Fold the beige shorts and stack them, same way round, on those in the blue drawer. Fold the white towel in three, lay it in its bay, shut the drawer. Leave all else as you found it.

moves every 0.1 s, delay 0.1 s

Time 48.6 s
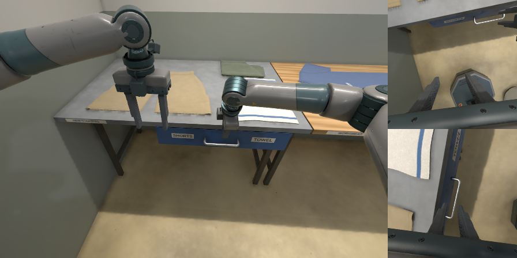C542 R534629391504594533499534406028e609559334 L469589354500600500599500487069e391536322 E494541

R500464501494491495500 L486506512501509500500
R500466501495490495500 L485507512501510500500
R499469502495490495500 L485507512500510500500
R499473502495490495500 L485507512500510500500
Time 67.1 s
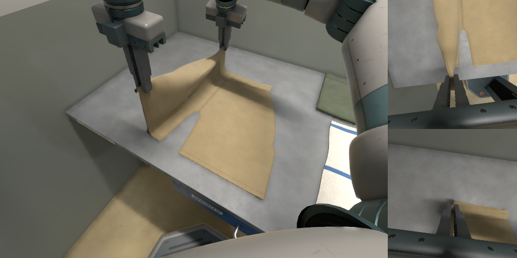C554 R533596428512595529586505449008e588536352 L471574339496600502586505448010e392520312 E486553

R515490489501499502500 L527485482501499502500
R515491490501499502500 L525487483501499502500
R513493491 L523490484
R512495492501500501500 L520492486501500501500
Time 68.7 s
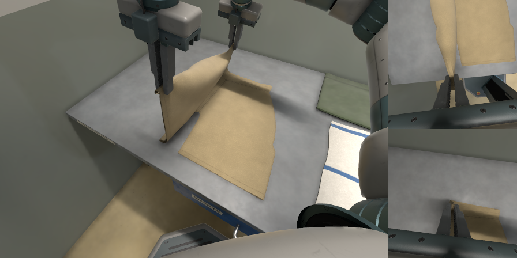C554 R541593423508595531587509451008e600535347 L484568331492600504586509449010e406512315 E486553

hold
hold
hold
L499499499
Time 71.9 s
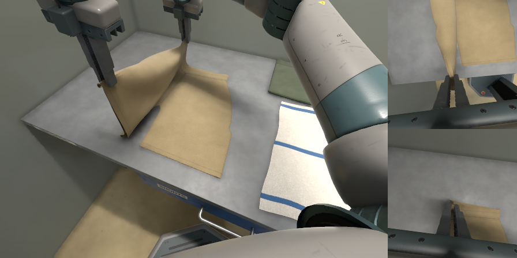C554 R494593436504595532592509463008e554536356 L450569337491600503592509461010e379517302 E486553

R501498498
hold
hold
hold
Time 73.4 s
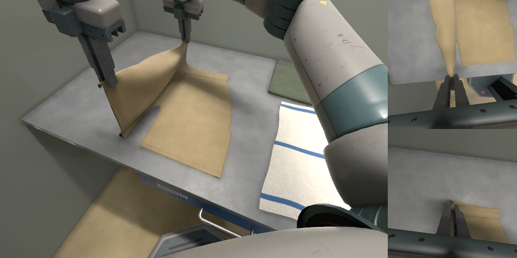C554 R494593436504595532592509463008e554536356 L451569336491600504592509462010e380516302 E486553

R517502492500499501500 L528505487e519489508
R519503492 L531507486e522494512
R519504491501500501500 L532509486500500501500
R520505491501500501500 L534511485
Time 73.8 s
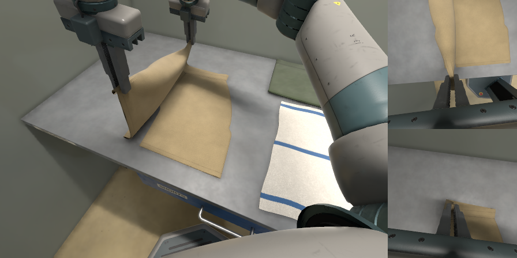C554 R499594434503595532593510464008e561536356 L460570333490599504592511462010e385511304 E486553

R521506490 L535514484500500501500
R522507490500500502500 L536516484
R521508489 L536517484501500501500
R521509490500500502500 L535519484501500501500
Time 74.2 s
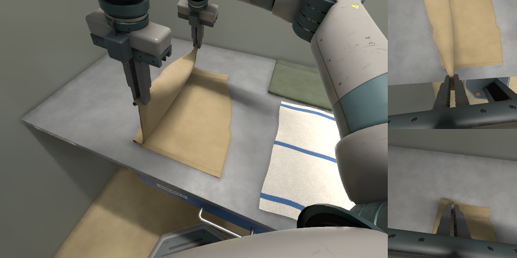C554 R506596431501594533593511464008e571537356 L472575328489599504592512463010e395510310 E486553

R520510490 L535521483
R520510490500501500497 L535522484500499500500
R520511490 L534523484
R520511491 L533525485
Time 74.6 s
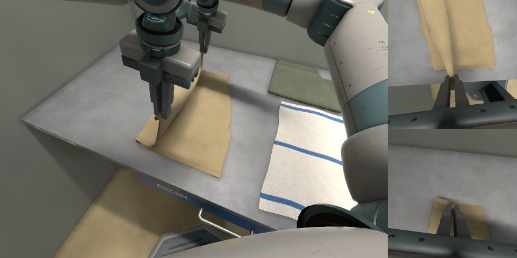C554 R513600428500594534592513464008e580540354 L483582323487599505592514463010e406511315 E486553

R519512491499501498500 L532526485499500498500
R518512491499501498500 L531527485499500497500
R517513491499502497500 L529527486499500497500e523526515
R516513492 L528528487499500497500
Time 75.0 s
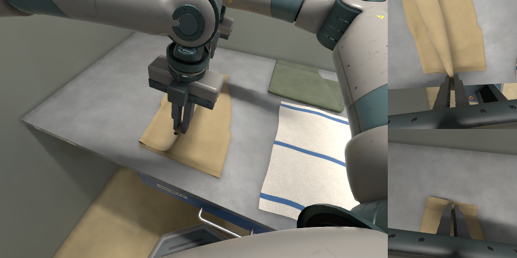C554 R519604426502594533592511463008e586541353 L494591319489599504592512463010e416515320 E486553

R515514492499501498500 L527529488499500497500
R515514492499501498500 L525529488499499497500
R514514493499501498500 L523530489500499497500
R512513493499501498500 L521530489500500497500
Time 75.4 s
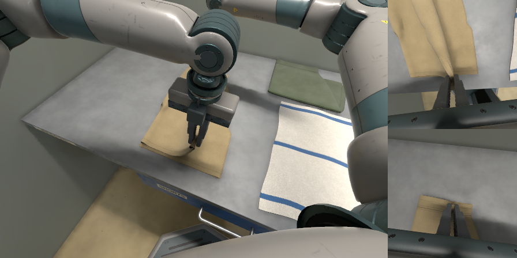C554 R524609423505595532592509461008e590544352 L502601315491600503593509464010e424523324 E486553

R511513494499501498500 L519530490500500497500
R510513495499501498500 L517529491
R509514495499501498500 L515528492499500498500
R507513496499501498500 L512527494499500498500
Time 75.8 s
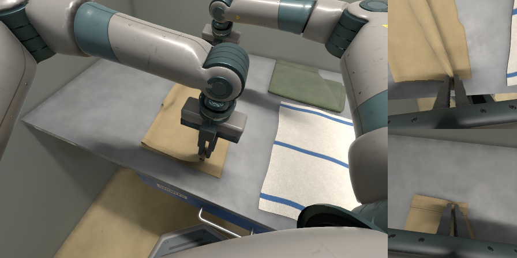C554 R528614422507595531592506460008e592546351 L509611312494600503593507464010e430530326 E486553

R505512496499501498500 L510525495499500498500
R503510497500501498500 L507523496
R502509498 L505520497500500498500
R501506498500501499500 L502513497
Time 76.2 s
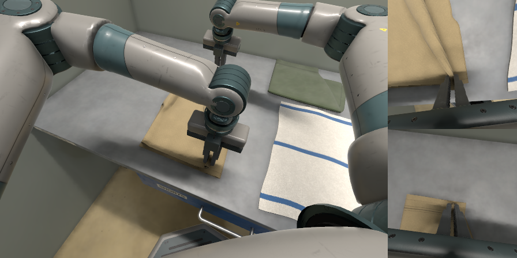C554 R530619421509595530591504459008e593548351 L512620311496600501593505464010e434537328 E486553

L500507498
hold
hold
hold
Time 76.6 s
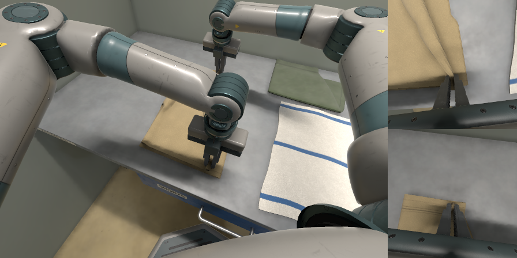C554 R530620421510595529591503458008e593548351 L513623310497600501593504464010e434540328 E486553

R500499499500500499500 L500499499500500499500
R499500498499500498500 L500500498499500498500
R499500497499501497500 L499500497499500496500
R498500497498502496500 L499501497498500495500
R499500497498502496500 L499501497
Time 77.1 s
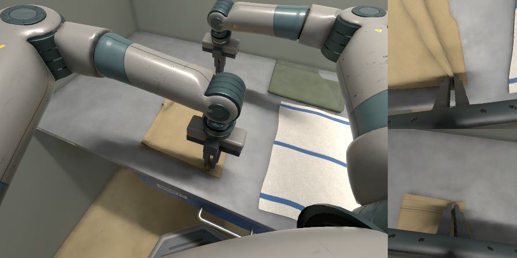C554 R530620420512595528591501458008e591548352 L513623310499600501593501464010e433540328 E486553

R499500497499501496500 L499501497498500497500
L499500497499500498500
hold
hold
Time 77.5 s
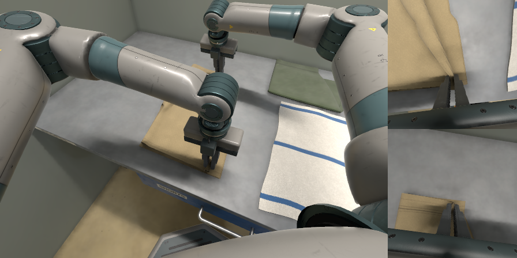C554 R530621420516595527590497457008e589548353 L512624310503600499593497464010e429542328 E486553

R499499499
hold
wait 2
R500499499500500500540 L500499499500500500540
R500499499500500500540 L500499499500500500540
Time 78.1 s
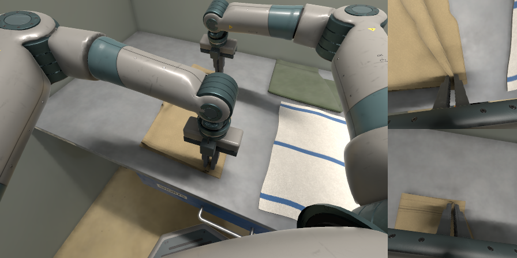C554 R530621420516595527590497457011e588548353 L512623309503600499593497464013e429542328 E486553

R500499499500500500540 L500499499500500500540
R499498499500500500540 L499499499500500500540
R499498499500500500540 L499499499500500500540
R499498498500500500522 L499499499500500500520
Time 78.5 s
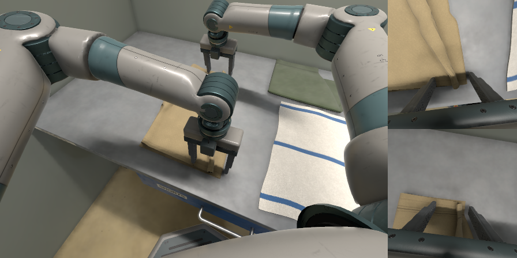C554 R530621420516595527590497457102e588548353 L513623309503600499593497464099e429542328 E486553

hold
hold
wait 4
R499495498 L499495499
R499490497 L498490499
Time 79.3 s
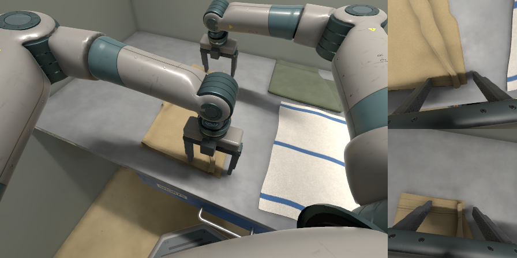C554 R530621420516595527590497457110e588548353 L512623309503600498593497464109e429542328 E486553

R498484495 L496482500
R497480493 L495476501
R496480491 L493473502
R495483489 L491474503
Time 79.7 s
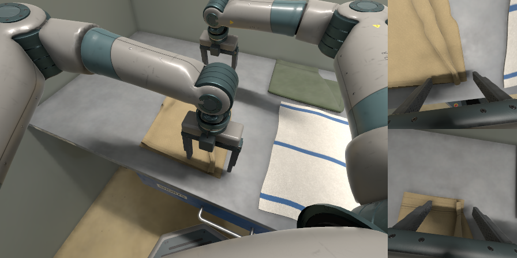C554 R529616418516595527590497457110e589546353 L511618310503600499593497464109e428539328 E486553

R495489485499501500500 L488476504500501500500
R495494479498501501500 L483480507500503500500
R495498471496502501500 L476481512501506500500
R495500462494503502500 L468483517501510500500
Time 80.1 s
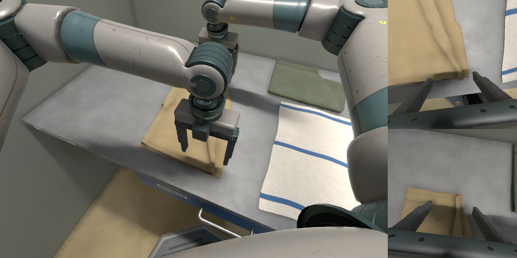C554 R528613413516595526590497456110e590544352 L507610312503600499592497462109e423535326 E486553

R495501454492504503500 L460483522501513500500
R495502447491505504500 L453483526500517500500
R495502443490506504500 L448483530500519501500
R495502440489506504500e511502496 L443484533501521501500
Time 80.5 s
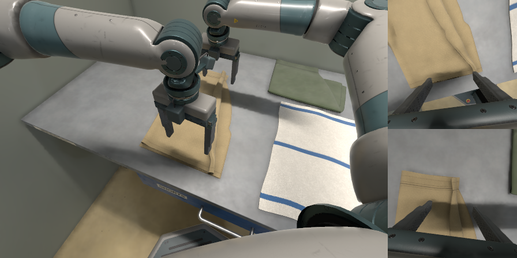C554 R526614399513598517588497453110e594545351 L495605320503600499585497448109e410533323 E486553

R495502440488506504500 L440484535501522501500
R495503441489506504500 L437485536501524501500
R495503445490505504500 L436485537501524501500e454500475
R495504451491505504500 L437487537501525501500
